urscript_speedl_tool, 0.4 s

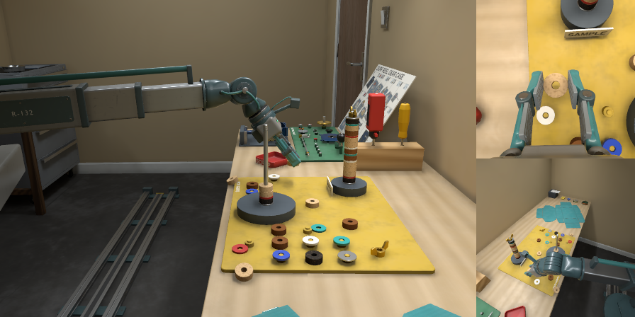R 141 343 1075, 60 80 -4, -7 0 -100, 32. Base. Camera 424, -1 30 95, 100 3 0

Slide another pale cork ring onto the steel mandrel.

speedl(in_tool([0.071, 0.142, -0.184, 0.00, 0.00, 0.00]), a=5)
rq_move(193)
set_base([0.000, 0.000, 0.000])
